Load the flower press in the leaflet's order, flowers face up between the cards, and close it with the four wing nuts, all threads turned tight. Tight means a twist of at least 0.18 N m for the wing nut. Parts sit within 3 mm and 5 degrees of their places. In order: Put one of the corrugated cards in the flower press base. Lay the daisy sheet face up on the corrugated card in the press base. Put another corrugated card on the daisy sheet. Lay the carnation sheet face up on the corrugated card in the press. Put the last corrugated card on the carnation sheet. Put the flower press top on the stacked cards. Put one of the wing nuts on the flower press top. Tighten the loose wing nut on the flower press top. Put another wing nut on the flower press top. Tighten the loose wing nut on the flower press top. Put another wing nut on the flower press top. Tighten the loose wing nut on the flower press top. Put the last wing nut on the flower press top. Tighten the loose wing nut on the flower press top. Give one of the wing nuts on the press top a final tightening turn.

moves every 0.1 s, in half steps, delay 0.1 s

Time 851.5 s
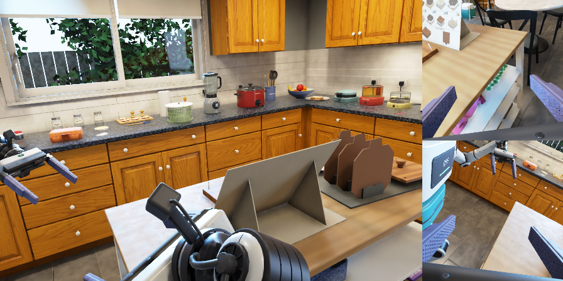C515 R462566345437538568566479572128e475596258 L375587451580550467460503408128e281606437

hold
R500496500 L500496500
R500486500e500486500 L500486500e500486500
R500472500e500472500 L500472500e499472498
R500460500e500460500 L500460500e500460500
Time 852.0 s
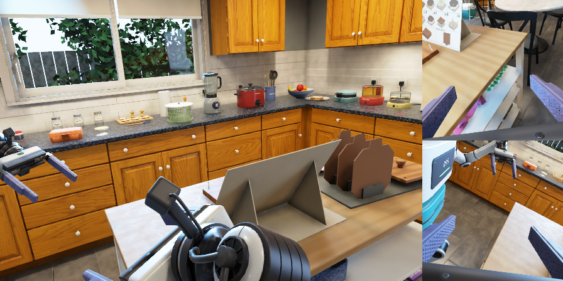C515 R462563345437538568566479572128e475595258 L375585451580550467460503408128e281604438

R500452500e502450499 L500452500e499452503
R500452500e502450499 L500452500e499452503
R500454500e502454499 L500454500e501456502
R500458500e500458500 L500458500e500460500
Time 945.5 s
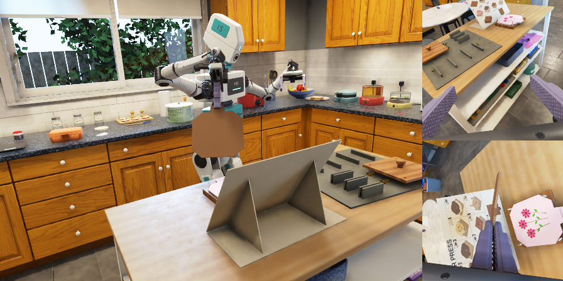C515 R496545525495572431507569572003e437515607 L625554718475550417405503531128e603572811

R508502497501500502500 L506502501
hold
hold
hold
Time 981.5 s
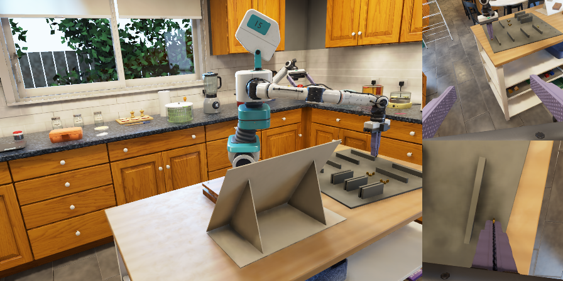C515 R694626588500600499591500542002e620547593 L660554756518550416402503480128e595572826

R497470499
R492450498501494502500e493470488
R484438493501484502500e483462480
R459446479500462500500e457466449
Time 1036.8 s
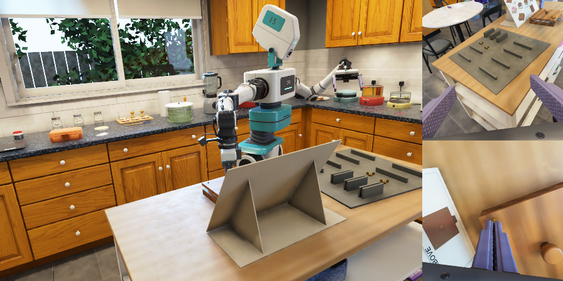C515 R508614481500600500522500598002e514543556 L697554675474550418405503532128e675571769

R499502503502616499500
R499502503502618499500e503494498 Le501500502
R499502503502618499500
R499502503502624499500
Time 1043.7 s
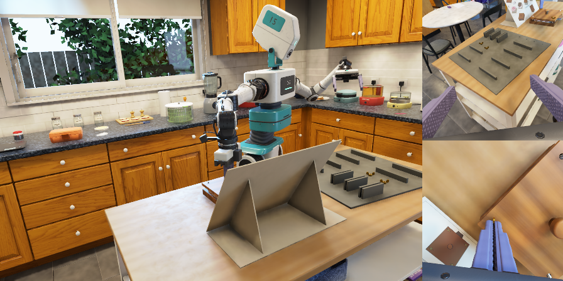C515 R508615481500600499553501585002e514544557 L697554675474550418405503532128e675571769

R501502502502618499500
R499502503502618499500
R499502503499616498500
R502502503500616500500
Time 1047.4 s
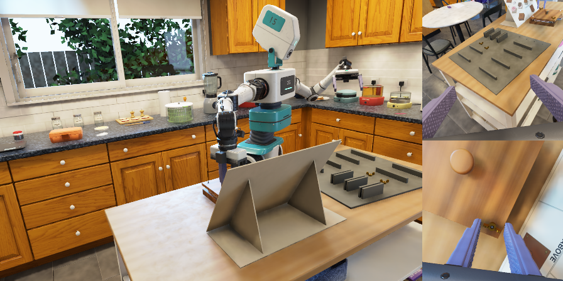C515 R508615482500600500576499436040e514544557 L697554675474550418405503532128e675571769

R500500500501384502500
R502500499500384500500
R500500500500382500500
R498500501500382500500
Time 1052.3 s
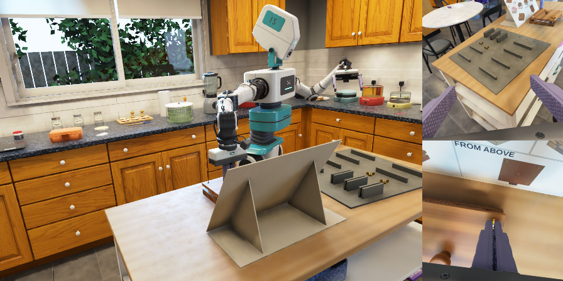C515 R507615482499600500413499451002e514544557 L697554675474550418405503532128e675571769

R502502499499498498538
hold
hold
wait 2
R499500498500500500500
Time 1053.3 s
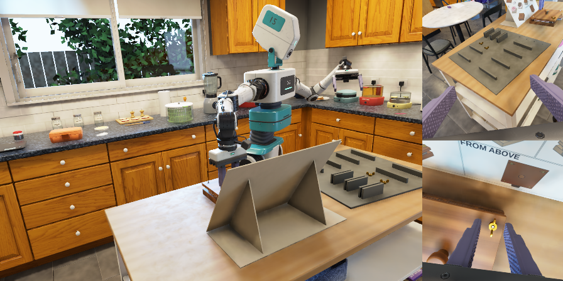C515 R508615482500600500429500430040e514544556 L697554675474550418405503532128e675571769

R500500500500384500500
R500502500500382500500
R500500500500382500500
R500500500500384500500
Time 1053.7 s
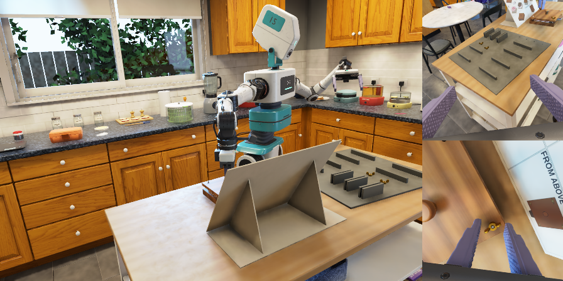C515 R508615482500600500509500400040e513545557 L697554675474550418405503532128e675571769

R500500500500384500500
R500500500500384500500
R500500500500384500500
R500500500500382500500
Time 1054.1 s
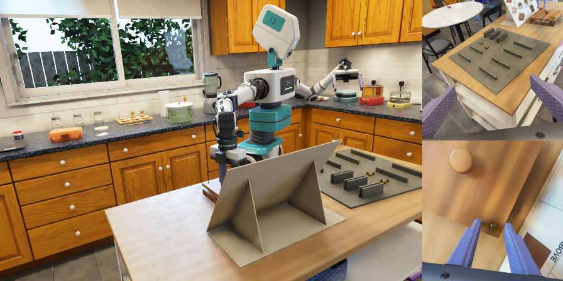C515 R508615481500600499576499435040e513545557 L697554675474550418405503532128e675571769

R500500500501382502500
R498500501501384502500
R500500500500384500500
R500500500500384500500
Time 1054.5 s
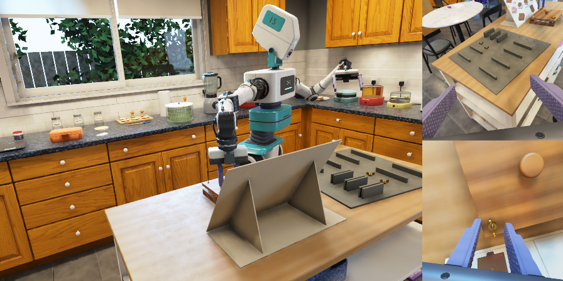C515 R508615482500600500598500519040e514545556 L697554675474550418405503532128e675571769

R500500500500384500500
R500502500500382500500
R500502500500382500500
R500500500500384500500
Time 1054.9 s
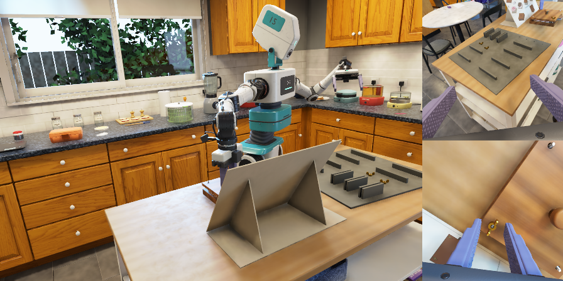C515 R507615482500600501537499593040e515546556 L697554675474550418405503532128e675571769

R500500500500384500500e495494503
R500500500500384500500
R499498498500384500500
R501500497499382498500
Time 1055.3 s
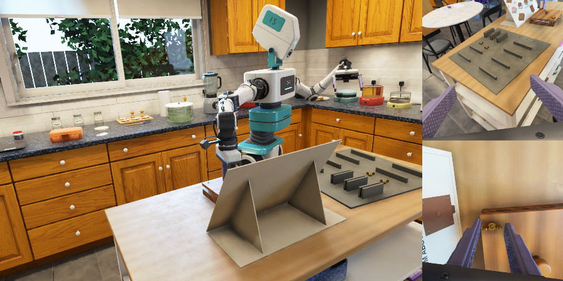C515 R508615482500600501451499587040e515545556 L697554675474550418405503532128e675571769

R500500500499390498460
R500500500500432500500
hold
hold
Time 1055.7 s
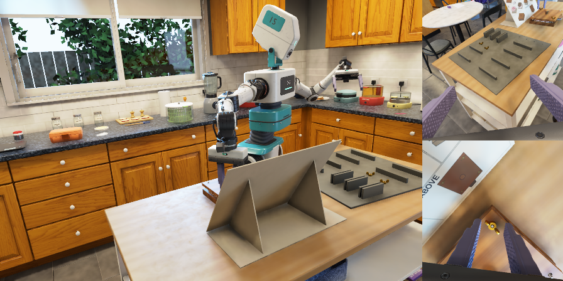C515 R507615482500600501409500542040e515545556 L697554675474550418405503532128e675571769

hold
hold
hold
hold
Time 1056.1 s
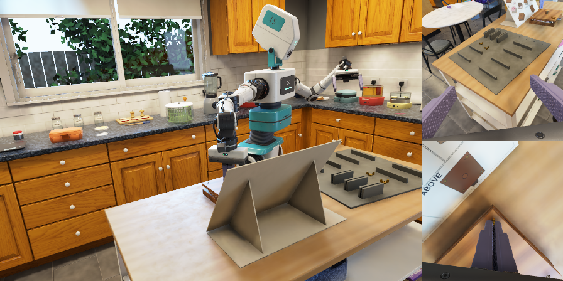C515 R508615482500600501409500542002e515545556 L697554675474550418405503532128e675571769

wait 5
R498500501
hold
hold
R498500501500500500506
R498500501500508500500
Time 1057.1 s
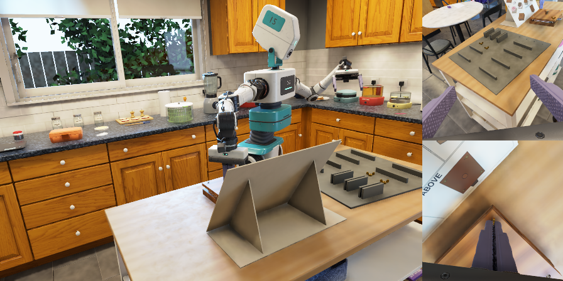C515 R508615482500600500409500542002e515545556 L697554675474550418405503532128e675571769

R498502501500548500500
R498504501500584500500
R497506502501566502500
hold
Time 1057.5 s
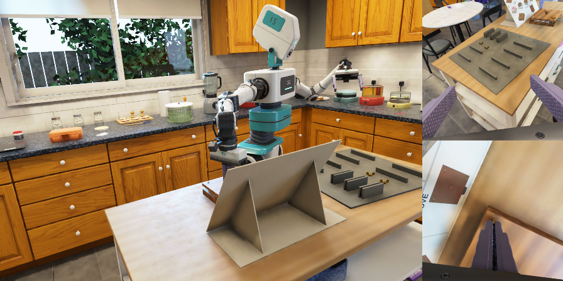C515 R508615482501600500431501573002e514545556 L697554676474550418405503532128e675571769

R497506502501506502500
hold
hold
hold
R497506502501552502500
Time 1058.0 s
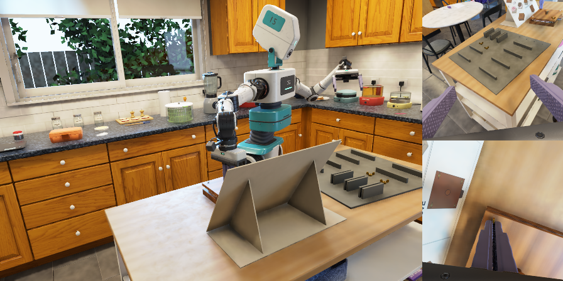C515 R508615482501600500435501576002e514545556 L697554676474550418405503532128e675571769

R497506502501592502500
R497506502503568501500
R497506502503528501506
hold
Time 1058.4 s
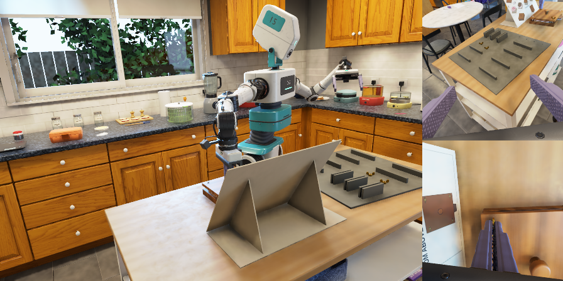C515 R508615481500600500473500596003e515545556 L697554676474550418405503532128e675571769

hold
hold
hold
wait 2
R497506502500550500500
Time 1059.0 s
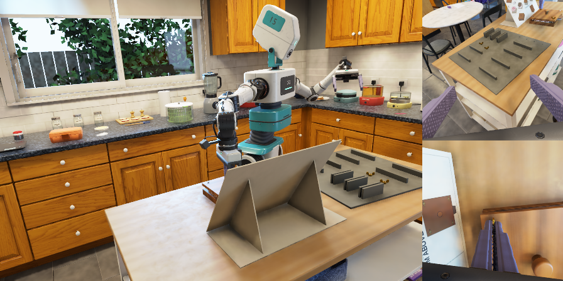C515 R508615481500600500474500597003e515545556 L697554676474550418405503532128e675571769

R497506502500588500500
R497506502503566501506
R497504502503528501500
R497504502501510502506
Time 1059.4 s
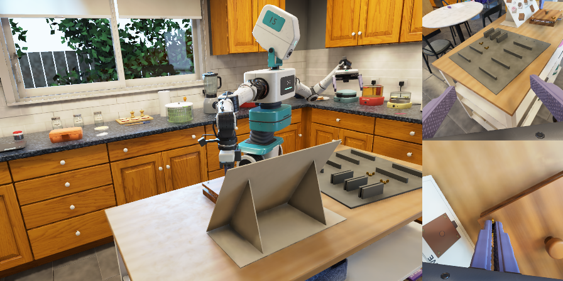C515 R508615481501600500515500599005e514545556 L697554675474550418405503532128e675571769

hold
hold
hold
R497504502503532501500
R497504502503556501500
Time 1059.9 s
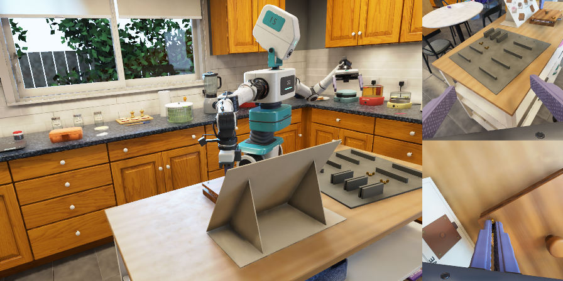C515 R508615481500600500518500598006e515546556 L697554675474550418405503532128e675571769

R498504501501544502506
hold
R498504501500508500500
hold
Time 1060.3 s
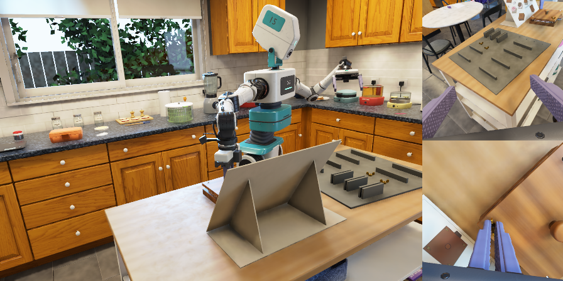C515 R508615481500600500540500592008e514546556 L697554676474550418405503532128e675571769

R498504501500504500506
hold
hold
R498504501503520501505
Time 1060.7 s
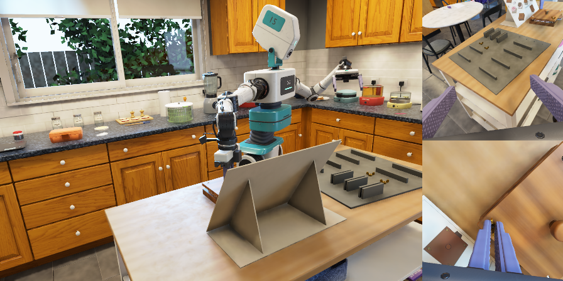C515 R508616481500600499541500591008e514545557 L697554676474550418405503532128e675571769

R498504501503536501500
R499504503500528500505
hold
hold
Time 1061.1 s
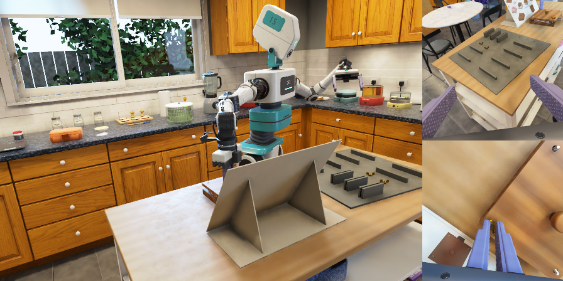C515 R507616482500600499554500584010e513545557 L697554675474550418405503532128e675571769

hold
hold
hold
hold
R498504501503506501516
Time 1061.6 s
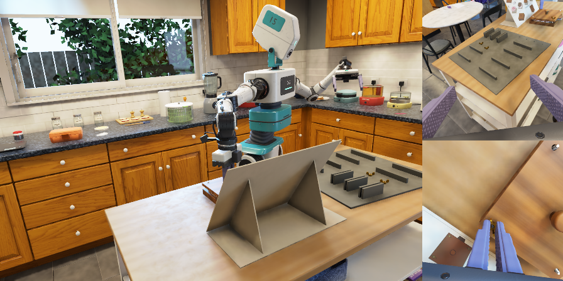C515 R507616482500600499554500584010e513545557 L697554675474550418405503532128e675571769

hold
R502502499500502500500
hold
R501492502
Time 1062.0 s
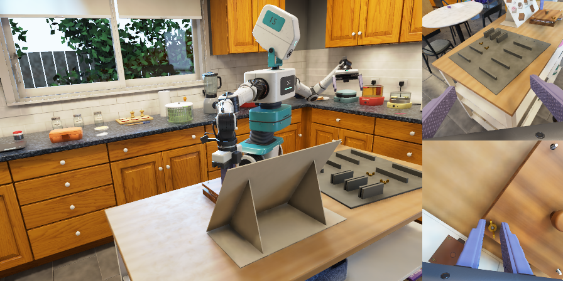C515 R507616482500600500556500583026e515546556 L697554675474550418405503532128e675571769

R502480499
R508464502
R522450510
R546448517500498500500
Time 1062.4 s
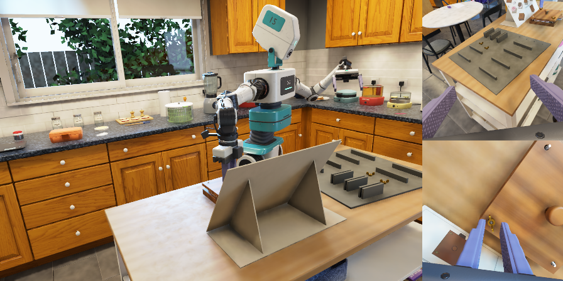C515 R510609482500600500556500583026e512543558 L697554675474550418405503532128e675571769

R576462528500496500500
R598476536502494499500
R608486541502494499500
R612492541501494497500
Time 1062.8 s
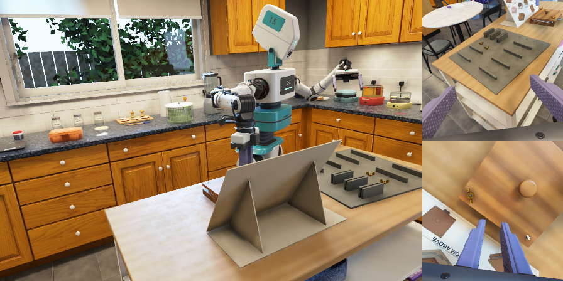C515 R526602488499600500553500585026e507540560 L697554675474550418405503532128e675571769

R615496542501494497500
R615498542502494499500
R614500540502492499500
R614502540502492499500
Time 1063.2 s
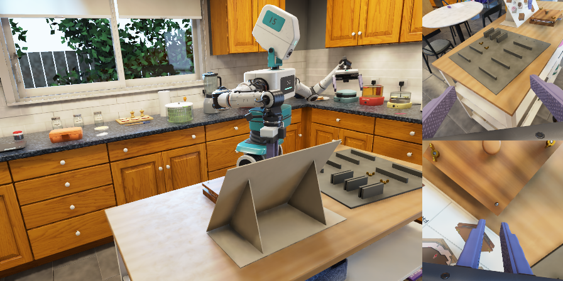C515 R554602498499600500548500588026e510542558 L697554675474550418405503532128e675571769

R615504542502494499500e544518475
R614506540502494499500e554518476
R614504540501494497500e559526478
R612510541500494500500e566532481
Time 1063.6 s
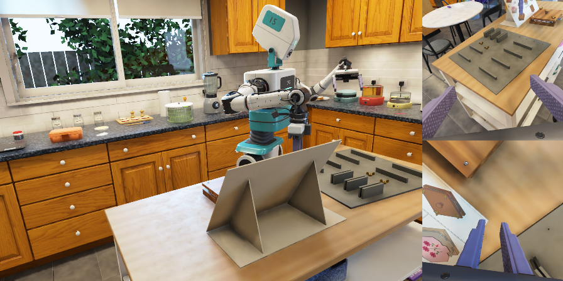C515 R577602506500600500544500590026e518546554 L697554675474550418405503532128e675571769

R612510541500494500500e573524481
R612512541502494499500e578524485
R612512541502494499500e581524490
R612514541499494498500
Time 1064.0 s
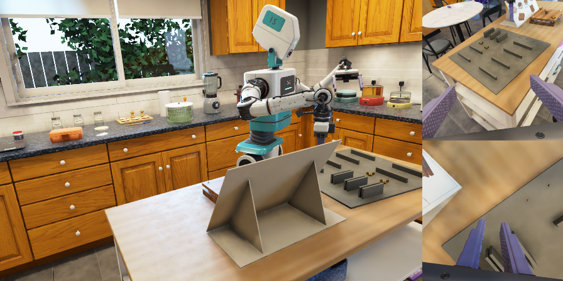C515 R602604515500600501540499591026e535552550 L697554675474550418405503532128e675571769

R611516539499494498500
R611518539500492500500
R611520539500492500500
R612520541499494498500
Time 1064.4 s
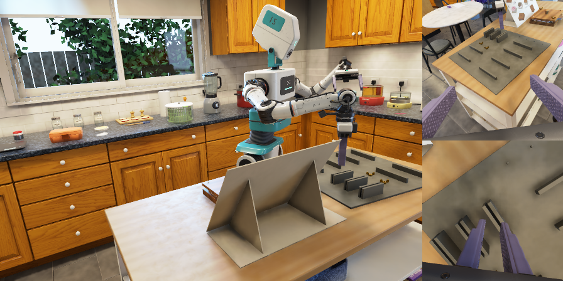C515 R630609525499600501535500594026e561556550 L697554675474550418405503532128e675571769

R610524540499494498500
R606528538499494498500
R602530536499494498500
R584526530
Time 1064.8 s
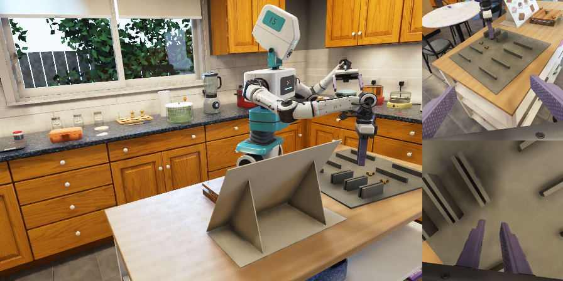C515 R653615533500600501531499595026e583557557 L697554675474550418405503532128e675571769

R557518519499498498500
R531510509499498498500
hold
hold
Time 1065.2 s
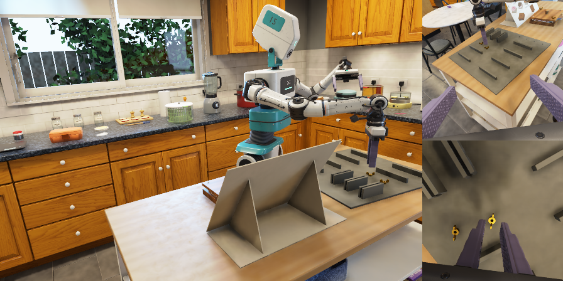C515 R661617536500600501529499596026e591556562 L697554675474550418405503532128e675571769

hold
hold
R500506500500500500493
R500514500500502500500
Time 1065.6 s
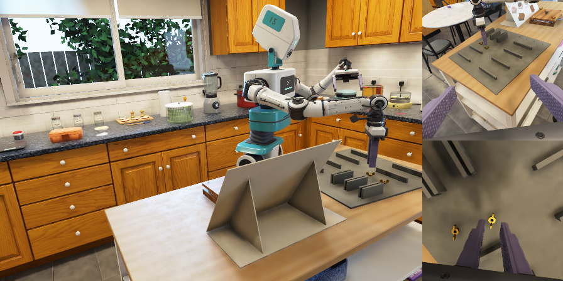C515 R661618536500600500530500596026e591557562 L697554675474550418405503532128e675571769

R499524498
R501530497500504500500
R501532497
R499528498
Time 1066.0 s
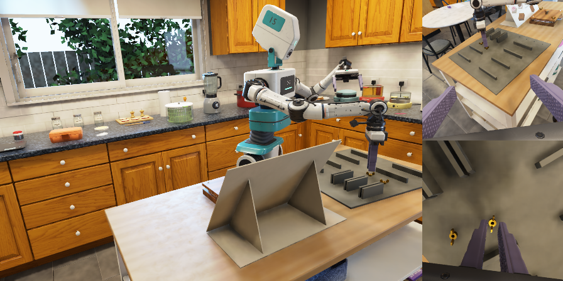C515 R661624535500600501532499595019e592559563 L697554675474550418405503532128e675571769

R500518500
R500508500
R500504500
hold
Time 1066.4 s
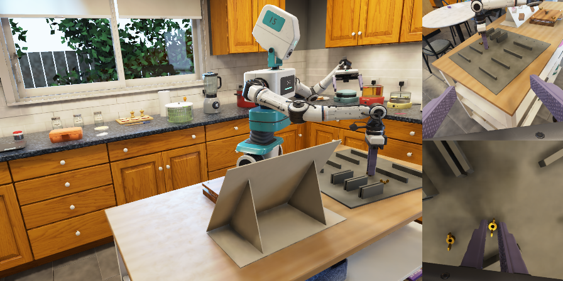C515 R661627535500600500532500595019e592560563 L697554675474550418405503532128e675571769

R500500500
R500500500500500500481
hold
hold
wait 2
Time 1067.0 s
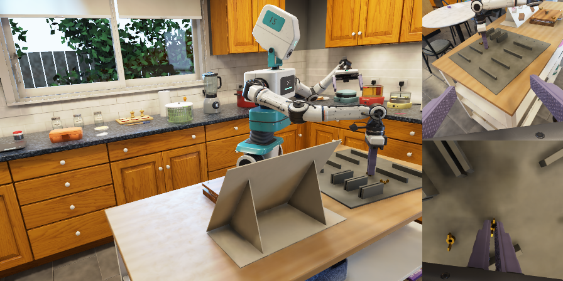C515 R661627535500600500532500595002e592560563 L697554675474550418405503532128e675571769

hold
hold
hold
R500486500
R498470501e492482491
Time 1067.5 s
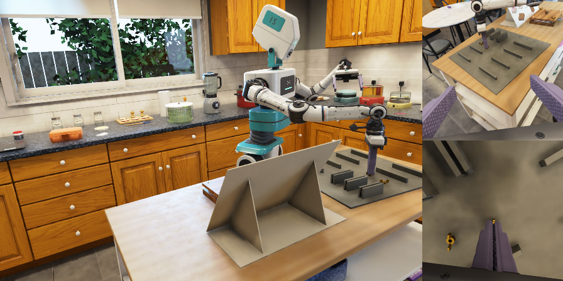C515 R661626535500600500532500595002e592560563 L697554675474550418405503532128e675571769

R493448500499498498500
R482434497500496500500
R455436495501488502500
R426446494501480502500
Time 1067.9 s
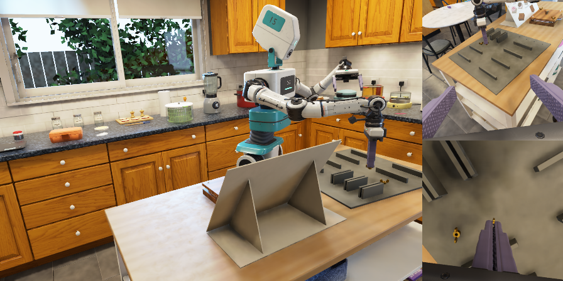C515 R659616535501600500530500595002e588556560 L697554675474550418405503532128e675571769

R402460490503474501500
R387470488503470501500
R381476487501470502500
R379480488501470502500
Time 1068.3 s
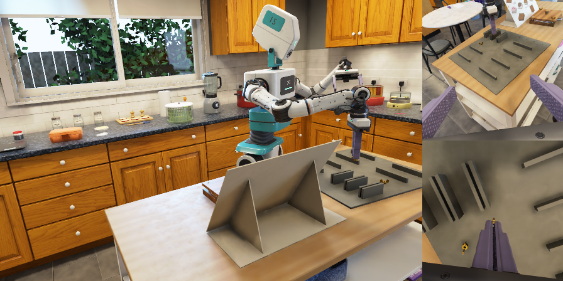C515 R636606533501600499509501600002e562556550 L697554675473550418405503532128e675571769

R380482489501468502500
R379484488501468502500
R379486488504468502500e384468506
R379486488504468502500e389464515
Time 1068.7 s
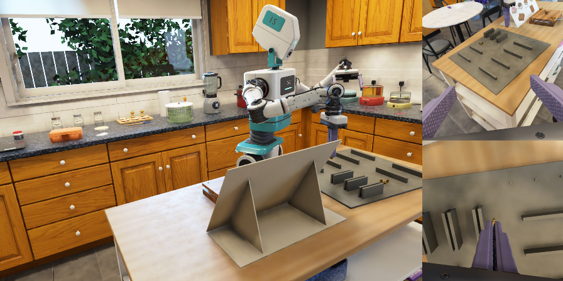C515 R610602530501600499486501599002e536552550 L697554675473550418405503532128e675571769

R379488488501468502500
R379490488500468500500
R379490488500468500500
R379490488501470502500
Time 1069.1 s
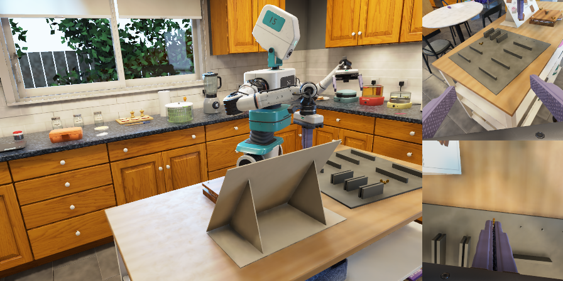C515 R583599528501600500462501592002e511542558 L697554675473550418405503532128e675571769

R381492487501470502500
R381494487501468502500
R379496488500468500500
R379498488500468500500e442456566
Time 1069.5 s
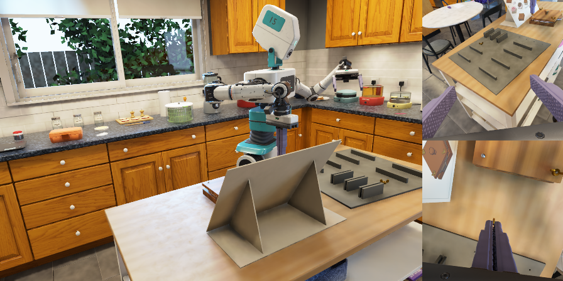C515 R557598525500600500441500581002e494530572 L697554675473550418405503532128e675571769

R379500488500468500500e452470563
R381500487500468500500e460478557
R381502487499468503500e467480553
R379504488499468503500e474488545
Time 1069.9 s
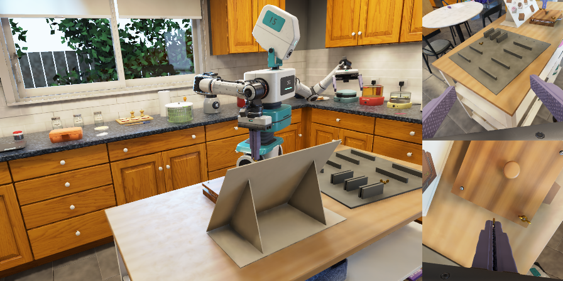C515 R530598523501600500423500564002e485524585 L697554675474550418405503532128e675571769

R381506487500468500500
R382510488500468500500
R387514488499470503500
R397516489499472503500
